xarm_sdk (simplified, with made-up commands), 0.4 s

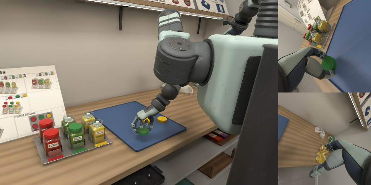R 461 -106 396, 0 0 -100, 100 0 0, 81, tips 13 -10 103, 18 89 104, 3 90 105, -11 90 102. L 312 254 57, -2 0 -100, 16 -99 0, 45, tips 13 -10 104, 20 -67 105, 5 -68 105, -8 -34 49. Base. Camera -428 333 485, 94 -6 -33, -4 -100 7
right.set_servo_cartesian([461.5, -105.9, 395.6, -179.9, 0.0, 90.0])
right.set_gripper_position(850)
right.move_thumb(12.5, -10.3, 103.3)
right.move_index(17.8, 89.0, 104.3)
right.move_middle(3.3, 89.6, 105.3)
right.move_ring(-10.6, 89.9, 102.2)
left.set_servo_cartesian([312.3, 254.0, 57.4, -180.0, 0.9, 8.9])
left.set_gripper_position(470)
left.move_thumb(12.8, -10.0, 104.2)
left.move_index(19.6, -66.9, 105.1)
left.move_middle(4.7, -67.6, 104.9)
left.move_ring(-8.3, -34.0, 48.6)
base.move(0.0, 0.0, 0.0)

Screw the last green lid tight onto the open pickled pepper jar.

right.set_servo_cartesian([462.0, -103.9, 395.6, -179.9, 0.1, 90.0])
left.set_servo_cartesian([318.9, 321.8, 102.2, -179.6, 0.8, 44.8])
left.set_gripper_position(312)
left.move_thumb(13.7, -27.6, 101.4)
left.move_index(18.8, -57.5, 104.0)
left.move_middle(4.6, -58.2, 103.0)
left.move_ring(-8.3, -35.0, 47.9)
base.move(0.1, 0.0, 0.0)
